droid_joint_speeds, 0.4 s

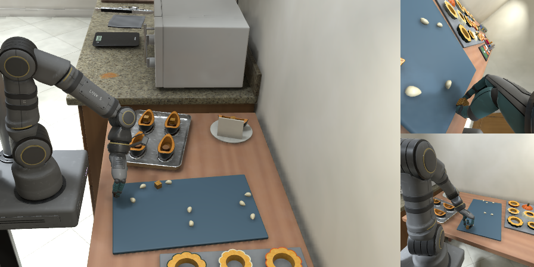R joints -20 -4 -12 140 -41 66 116, 295 -69 899, -20 -1 -98, 5 -100 0, 6, tips 13 25 105, 13 51 106, 5 36 58. Torso joints 502. Base. Camera 412 -975 1746, 10 81 -58, 99 -9 5

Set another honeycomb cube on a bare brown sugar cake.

[-0.19, -0.32, 0.21, 0.00, -0.03, 0.13, -0.36, 1.00, 0.000, 0.000, 0.000, 0.000, 0.000, 0.000, 0.000, 0.000, 0.000, 0.000, 0.000, 0.000, 0.000]
